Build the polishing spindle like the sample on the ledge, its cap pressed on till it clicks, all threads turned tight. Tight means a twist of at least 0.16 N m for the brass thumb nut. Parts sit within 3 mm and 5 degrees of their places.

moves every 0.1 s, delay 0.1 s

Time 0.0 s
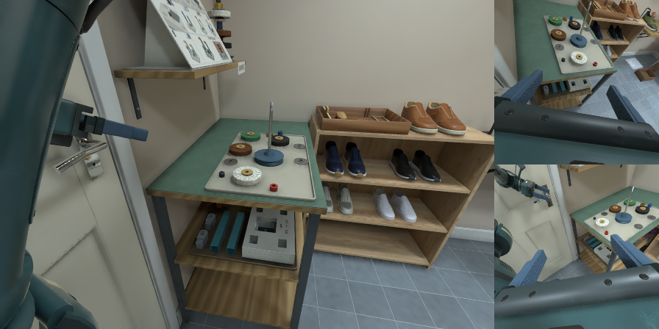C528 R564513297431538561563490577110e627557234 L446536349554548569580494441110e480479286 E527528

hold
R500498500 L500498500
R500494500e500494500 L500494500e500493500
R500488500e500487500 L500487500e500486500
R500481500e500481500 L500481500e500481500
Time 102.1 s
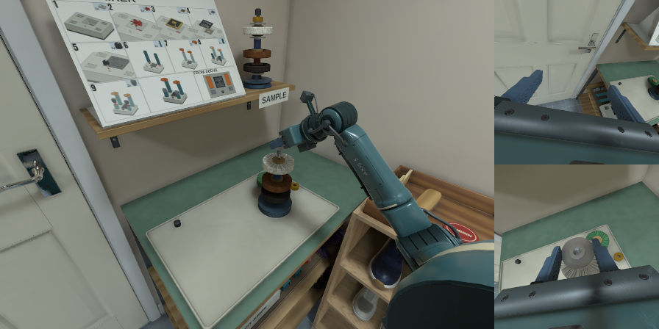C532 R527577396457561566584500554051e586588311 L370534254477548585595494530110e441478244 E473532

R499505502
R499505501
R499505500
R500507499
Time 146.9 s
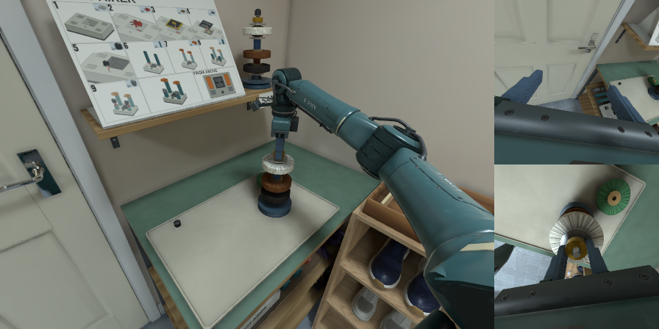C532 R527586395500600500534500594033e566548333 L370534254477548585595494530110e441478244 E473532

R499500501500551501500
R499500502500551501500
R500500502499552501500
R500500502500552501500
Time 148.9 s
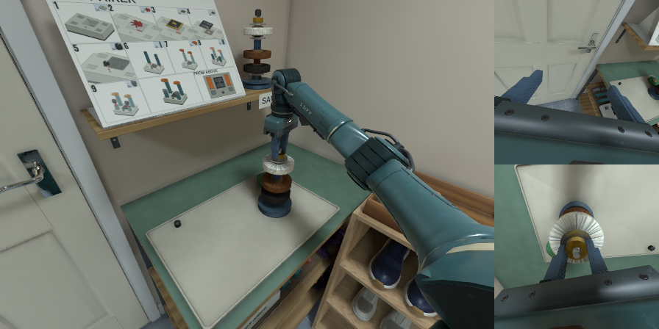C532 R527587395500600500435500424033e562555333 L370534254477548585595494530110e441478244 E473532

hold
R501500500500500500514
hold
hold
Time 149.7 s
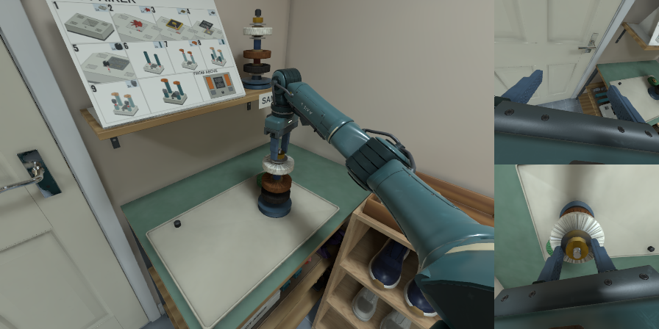C532 R527587395500600500440501420047e562555333 L370534254477548585595494530110e441478244 E473532

R500500500500450500500
R500500500500449500500
R499500500500448500500
R500500500501448500500
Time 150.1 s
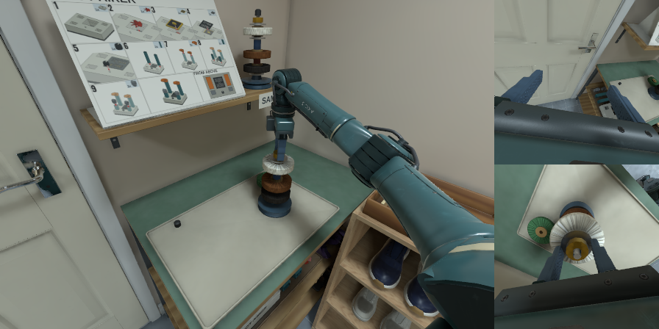C532 R527587395500600500511500401047e563553333 L370534254477548585595494530110e441478244 E473532

R500500500501449500500
R500499500500448500500
R500499500500449500500
R500500500501449500500
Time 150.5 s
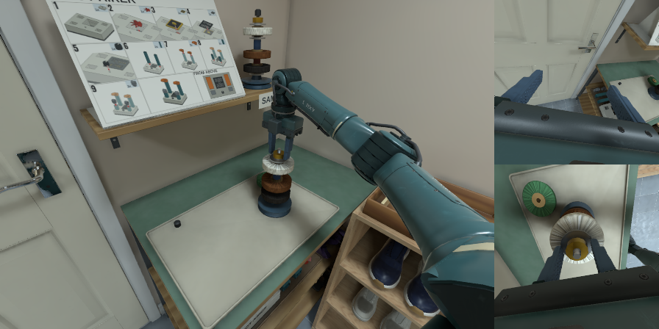C532 R527586395500600500578500437047e564551333 L370534254477548585595494530110e441478244 E473532

R500501500501448500500
R500500500501448500500
R500500500500448499500
R500500500500448499500
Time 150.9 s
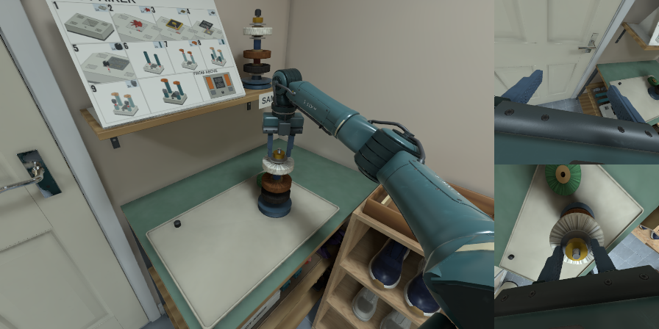C532 R527587395500600500599500510047e565550333 L370534254477548585595494530110e441478244 E473532

R500500500500449500500
R500500500501449500500
R500500500501448500500e501501500
R500500500500448500500
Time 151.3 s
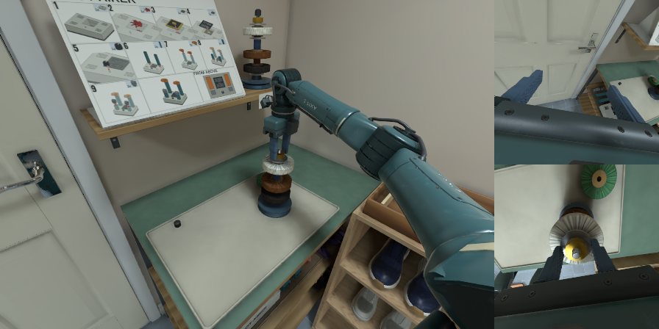C532 R527587395500600500563500578047e566549333 L370534254477548585595494530110e441478244 E473532

R500500500500448500500
R500499501500448500500
R500500500500449500500
R500500500501449500500
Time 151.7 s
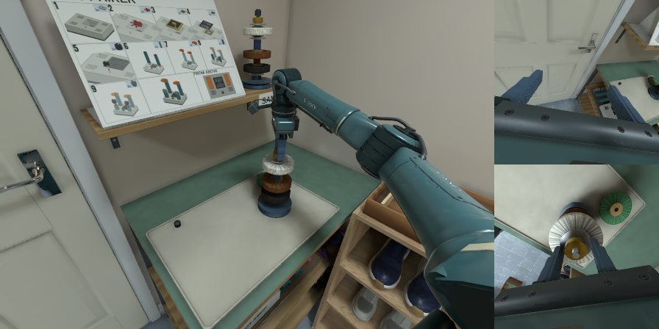C532 R527587395500600500489500599047e566548333 L370534254477548585595494530110e441478244 E473532

R501500500501449500500
R500500500500452500500
R499500500500470500500
R499500500500489500500
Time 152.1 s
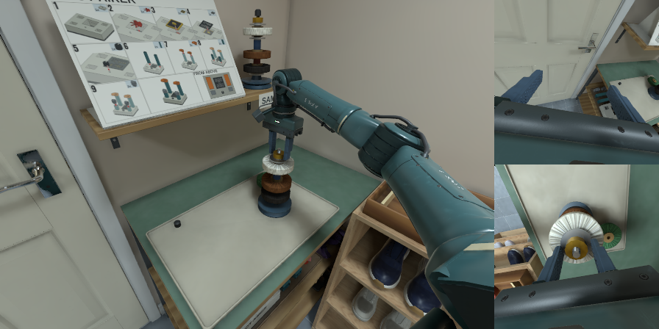C532 R527587395500600500427500568047e566547333 L370534254477548585595494530110e441478244 E473532

hold
R500500500500500500460
R500500500500500500460
R500500500500500500460
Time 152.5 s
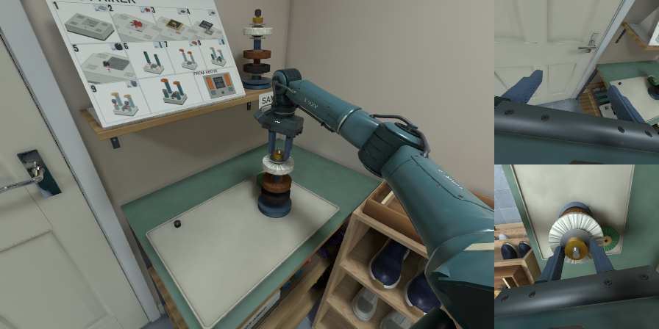C532 R527587395500600500424500565039e566547333 L370534254477548585595494530110e441478244 E473532

R500500500500500500465
hold
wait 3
R500500500500522500500
R500500500500544500500
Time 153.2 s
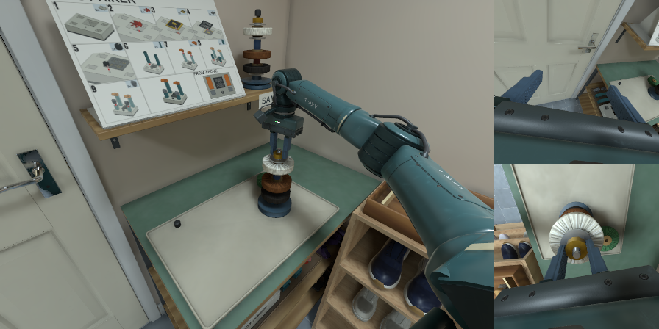C532 R527587395500600500424500565033e566547333 L370534254477548585595494530110e441478244 E473532

R500500500500551500500
R500500501500552500500
R500500501499551500500
R500500501499551501500
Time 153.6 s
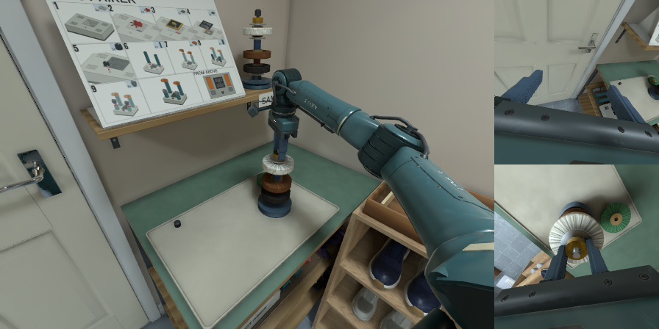C532 R527587395500600500485500599033e566548333 L370534254477548585595494530110e441478244 E473532

R500500501500552501500
R500500501500552501500
R500500501499552501500e496505501
R500500501499552501500
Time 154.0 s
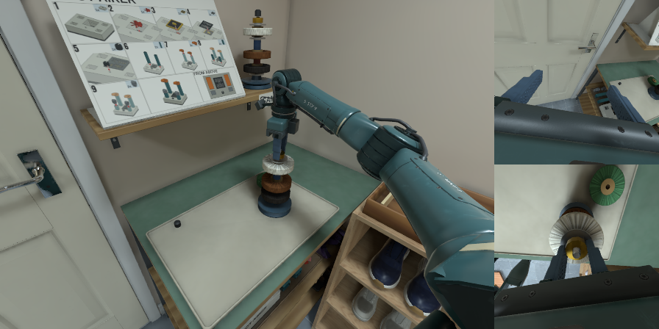C532 R527587395500600500559499581033e566549333 L370534254477548585595494530110e441478244 E473532

R500500501499552501500
R500500501500551501500
R500500501500552501500
R500500502499552501500
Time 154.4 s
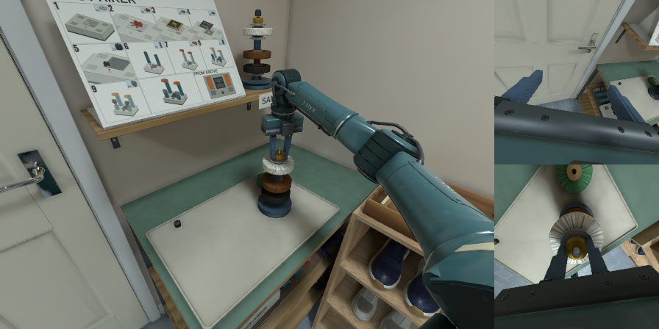C532 R527587395501600500599499516033e565551333 L370534254477548585595494530110e441478244 E473532

R500500502500551501500
R500500502500548501500
R501500502500531501500
hold
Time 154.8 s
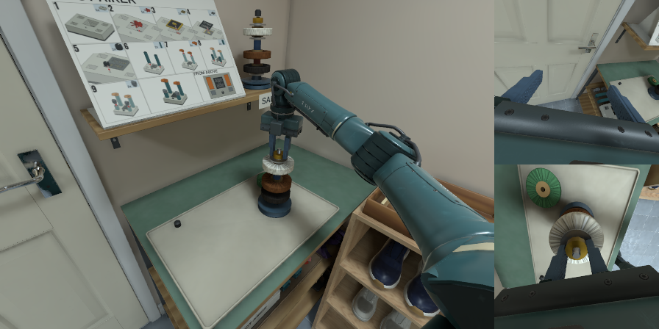C532 R527587395501600500583499444033e564551333 L370534254477548585595494530110e441478244 E473532

hold
hold
R501500501500502501517
hold
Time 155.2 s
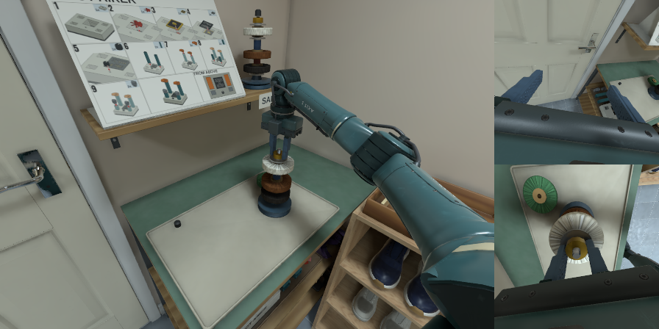C532 R527587395501600500578499437033e564552333 L370534254477548585595494530110e441478244 E473532

hold
hold
hold
hold
R499486498
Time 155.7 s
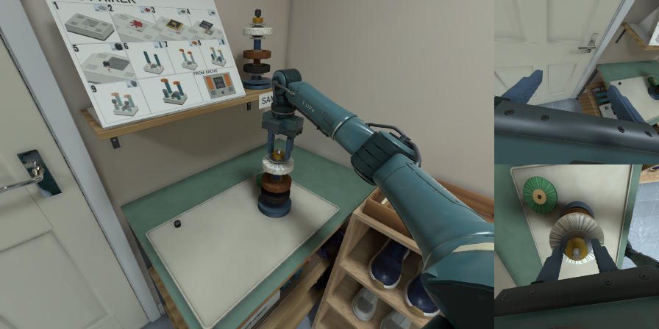C532 R527587395500600500577500436050e564552333 L370534254477548585595494530110e441478244 E473532

R497475496501499500493
R492482492505494501500e512494498
R488499487508489501500e522502496
R485510483509486502500
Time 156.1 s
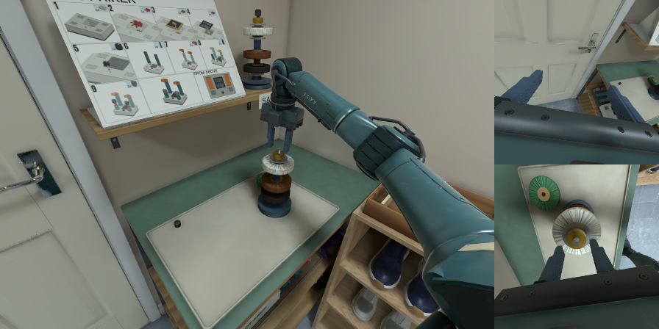C532 R526580394499600503579503439043e566549333 L370534254477548585595494530110e441478244 E473532

R482514480509485502500
R480515479509485502500
R480515479509485503500
R481515479509485503500
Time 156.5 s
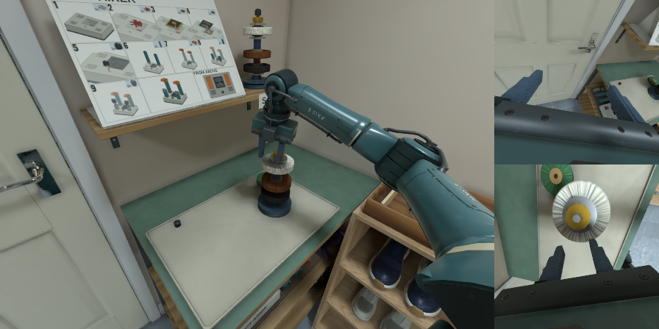C532 R519584386495599515589511456043e576554330 L370534254477548585595494530110e441478244 E473532

R481514479510485502500
R480515479510485502500
R480514480509485502500
R480514481509485502500
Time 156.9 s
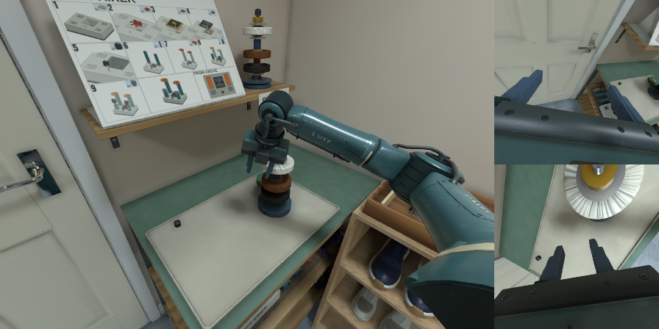C532 R509592376485595529597520483043e582559327 L370534254477548585595494530110e441478244 E473532

R479514483510484503500
R478515485510484503500
R478514488509485502500
R475514491509485502500
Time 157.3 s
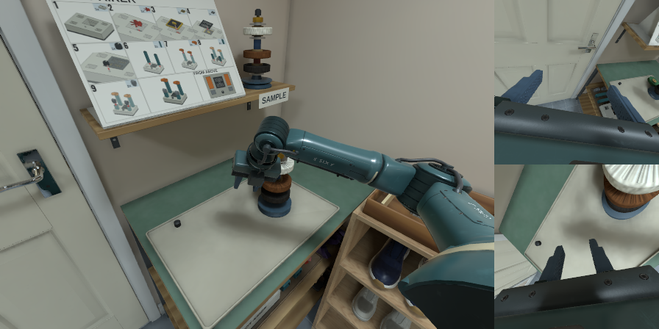C532 R500598368474589538597524510043e585563324 L370534254477548585595494530110e441478244 E473532

R474514494510485502500
R474514497510485503500
R472513499510485503500
R471514502510485502500
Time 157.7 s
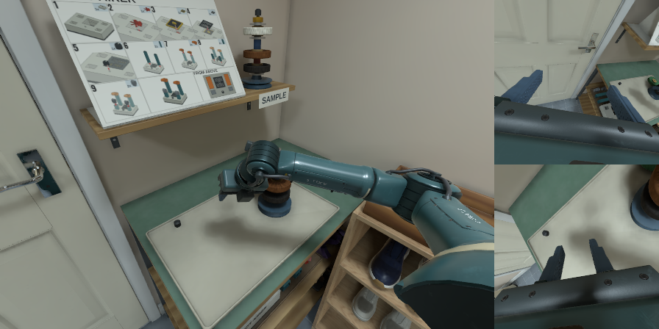C532 R489604365462582543590524535043e583568324 L370534254477548585595494530110e441478244 E473532

R471513505510485502500
R471514506510485503500
R470513506510485503500
R469513506510485502500
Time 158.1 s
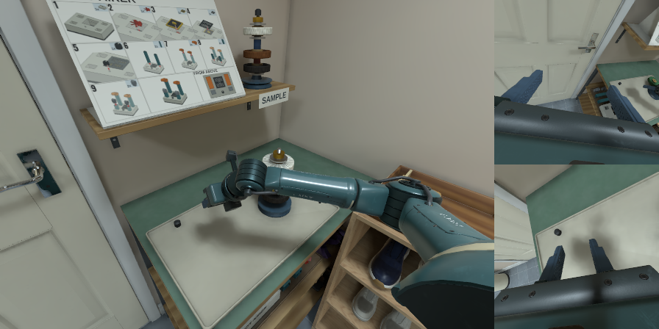C532 R476610367449573545579520558043e577573324 L370534254477548585595494530110e441478244 E473532

R470513507510485502500
R471513506510485503500
R471513506510485503500
R470513506510485503500
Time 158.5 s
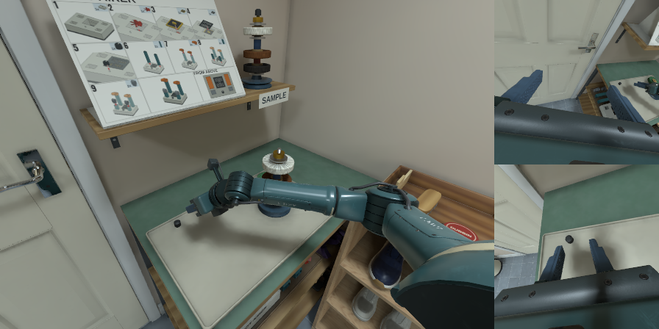C532 R462616369436565542562512577043e570576325 L370534254477548585595494530110e441478244 E473532

R471512506509486502500
R477510504508488502500
R483507503506491502500
R491504502
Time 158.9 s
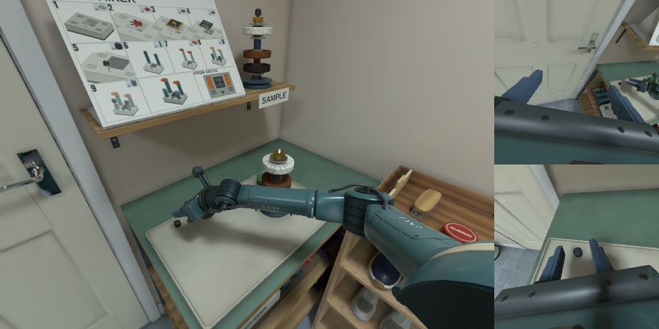C532 R450621371426557535544502590043e561577326 L370534254477548585595494530110e441478244 E473532

R498501501501499500500
hold
hold
R494509500
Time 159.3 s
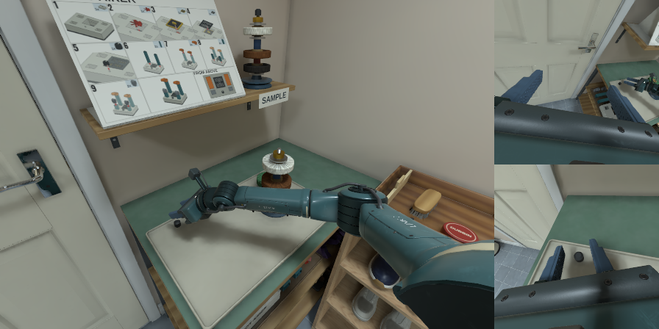C532 R448622372424555534540500592043e559577327 L370534254477548585595494530110e441478244 E473532

R489518501
R490523501
R494523501
R498517500
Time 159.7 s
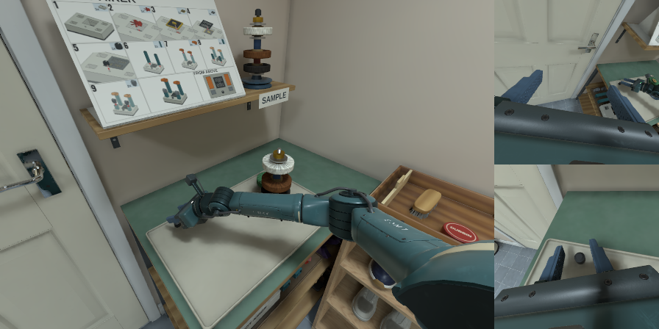C532 R445629372424556534540500592043e554580326 L370534254477548585595494530110e441478244 E473532

R500512500e496501500
hold
R500501501
hold
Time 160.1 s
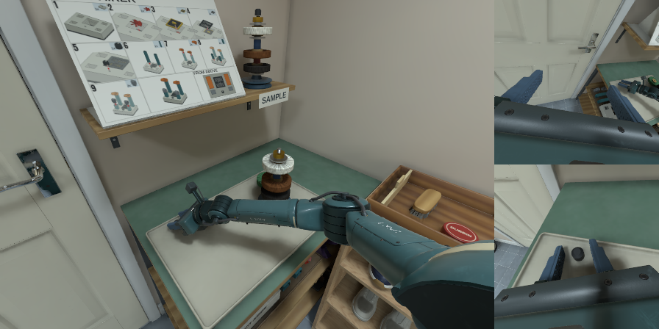C532 R444634372424555534540500592043e552581325 L370534254477548585595494530110e441478244 E473532

R500500500500500500460
R500500499500500500460
R500500499500500500460
R500500500
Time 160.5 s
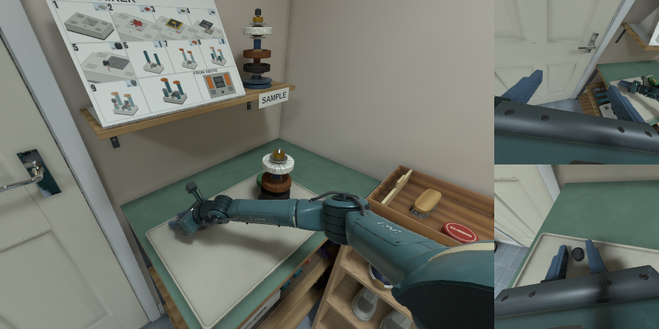C532 R444634372424555534540500592031e552581325 L370534254477548585595494530110e441478244 E473532

hold
hold
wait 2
R503486501500501500500
R507471502500502500500
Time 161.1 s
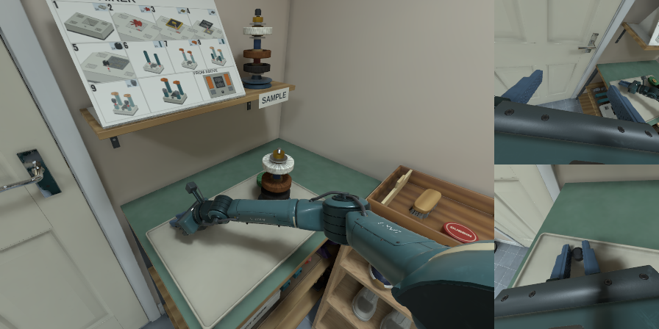C532 R444634372424555534540500591020e552581325 L370534254477548585595494530110e441478244 E473532

R519467504500505500500
R531468505500507500500
R540470507500509500500
R544472508500509500500
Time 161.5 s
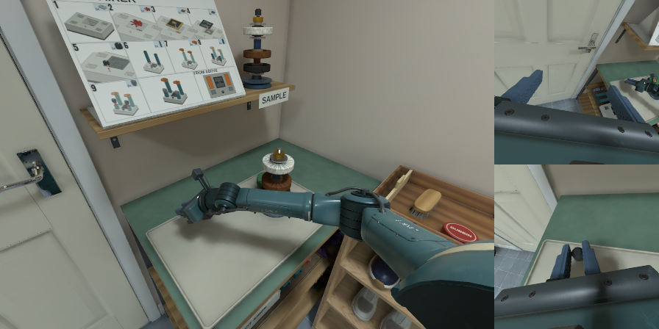C532 R452621374427555539547500588020e562579325 L370534254477548585595494530110e441478244 E473532

R546472509499509500500e539485496
R546472509499508500500e538481495
R546472509500508500500e536482492
R546472509500509500500e535482490
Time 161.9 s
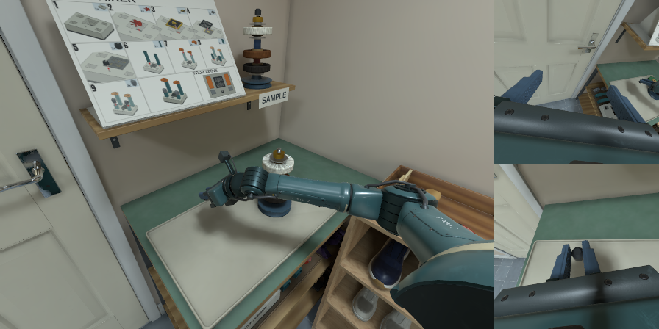C532 R470610377432556548557500582020e579573323 L370534254477548585595494530110e441477244 E473532

R546472509500509500500e534480489
R546472508500508500500
R546472508500509500500
R546472509500509500500
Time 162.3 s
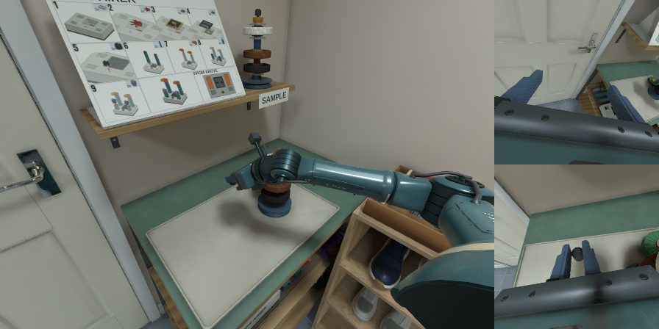C532 R493596382440556557569500573020e594565318 L370534254477548585595494530110e441478244 E473532

R547472509500509500500
R547473509500510500500
R548474509500509500500
R546475508500507500500
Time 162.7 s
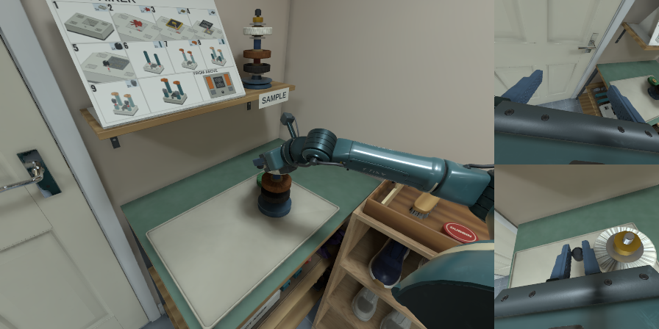C532 R514584386448555565579500562020e606556310 L370534254477548585595494530110e441478244 E473532

R539479507500505500500
R528486505500504500500
R515493503
hold
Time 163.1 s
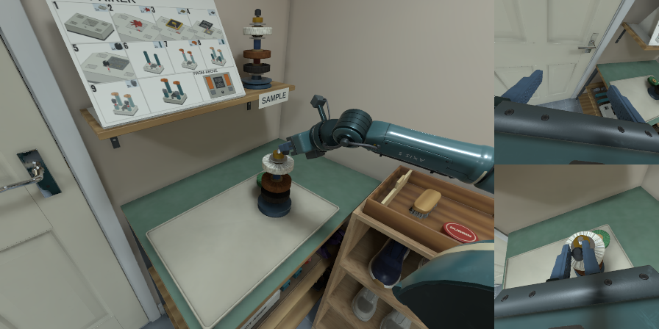C532 R531574389454555570584500555020e614549303 L370534254477548585595494530110e441478244 E473532

hold
hold
R495500508
R489500516
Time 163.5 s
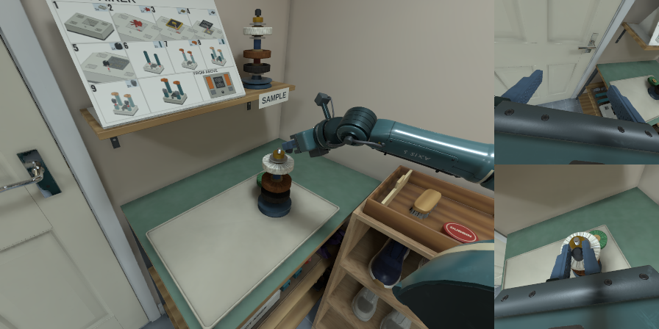C532 R532574389455555570584500554020e614549302 L370534254477548585595494530110e441478244 E473532

R487500518
R489499515
R494500509
R497503505
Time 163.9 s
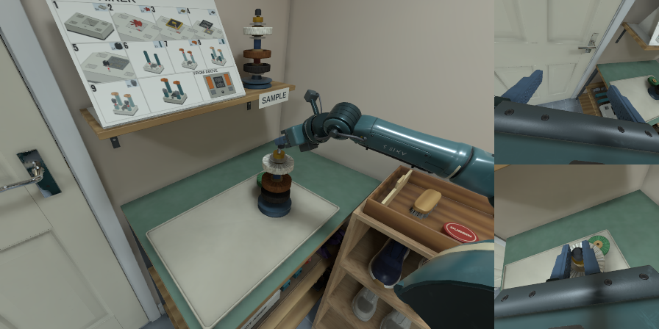C532 R527574396455555570584500555020e609553308 L370534254477548585595494530110e441478244 E473532

R498505502
R498505502
R499504501
R500503500
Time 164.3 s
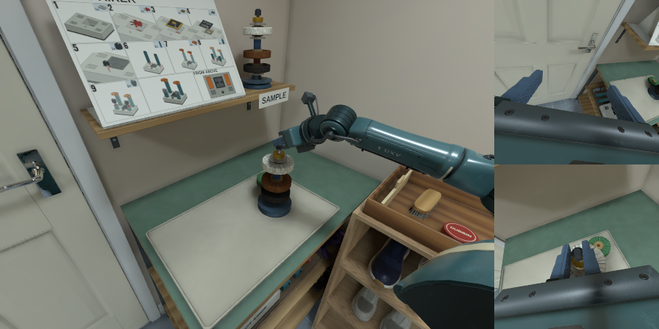C532 R526576397455555570584500555020e607554310 L370534254477548585595494530110e441478244 E473532

R501503499
R501504500
hold
hold
